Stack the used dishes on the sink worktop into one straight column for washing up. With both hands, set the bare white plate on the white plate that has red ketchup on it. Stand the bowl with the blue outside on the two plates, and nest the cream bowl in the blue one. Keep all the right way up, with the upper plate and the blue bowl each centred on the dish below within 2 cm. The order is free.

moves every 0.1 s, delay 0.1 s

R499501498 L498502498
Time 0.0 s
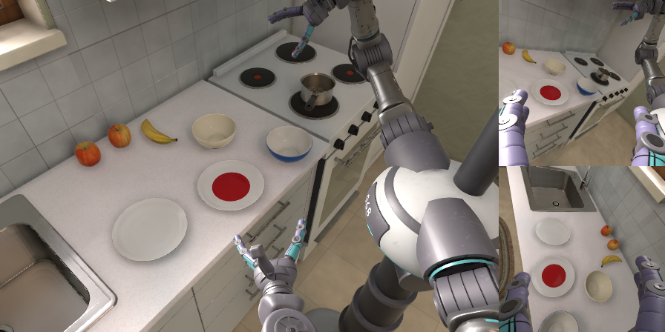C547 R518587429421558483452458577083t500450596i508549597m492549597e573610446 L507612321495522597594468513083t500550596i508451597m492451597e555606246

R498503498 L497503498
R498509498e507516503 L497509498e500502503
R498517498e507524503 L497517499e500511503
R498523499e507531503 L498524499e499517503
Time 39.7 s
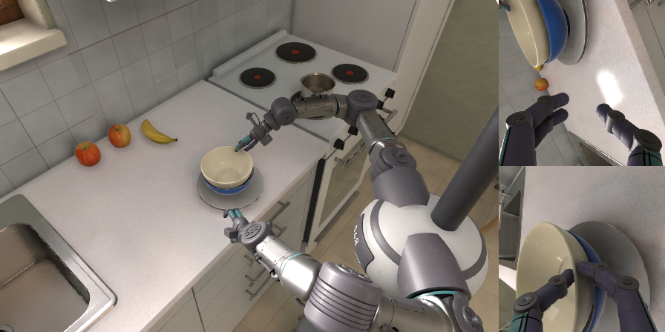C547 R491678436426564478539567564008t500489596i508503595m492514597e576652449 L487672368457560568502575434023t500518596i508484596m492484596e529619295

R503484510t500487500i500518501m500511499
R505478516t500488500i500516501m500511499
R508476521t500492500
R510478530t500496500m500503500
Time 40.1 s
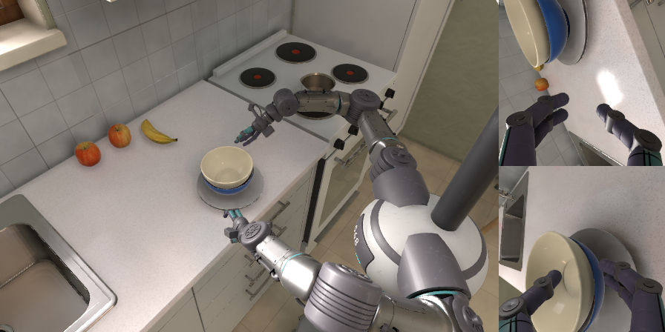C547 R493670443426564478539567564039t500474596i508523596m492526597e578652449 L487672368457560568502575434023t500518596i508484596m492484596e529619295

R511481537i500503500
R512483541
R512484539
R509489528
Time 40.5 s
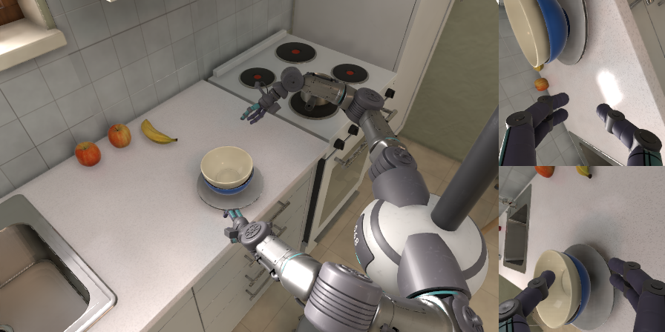C547 R499662459426564478539567564045t500472596i508527597m492528597e578651449 L487672368457560568502575434023t500518596i508484596m492484596e529619295

R505494514500500500500
R501498505
hold
hold
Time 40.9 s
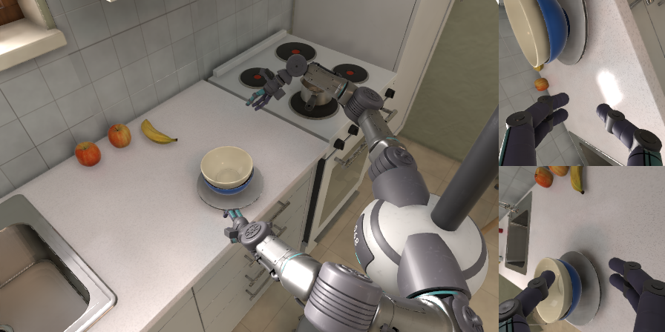C547 R501659466426564478539567564045t500472596i508527597m492528597e577650449 L487672368457560568502575434023t500518596i508484596m492484596e529619295

hold
hold
hold
hold
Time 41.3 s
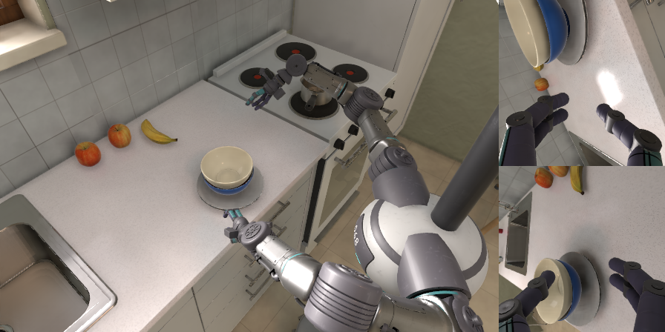C547 R501659466426564478539567564045t500472596i508527597m492528597e577650449 L487672368457560568502575434023t500518596i508484596m492484596e529619295

hold
hold
hold
hold
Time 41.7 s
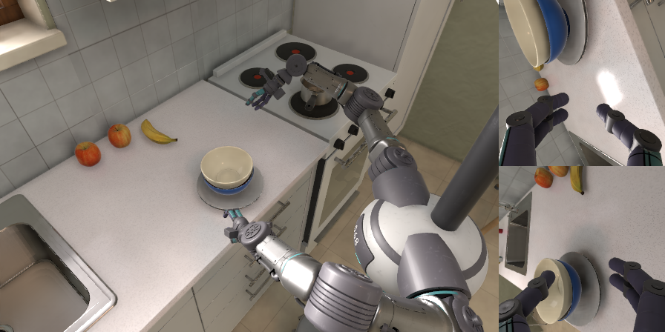C547 R501659466426564478539567564045t500472596i508527597m492528597e577650449 L487672368457560568502575434023t500518596i508484596m492484596e529619295

done
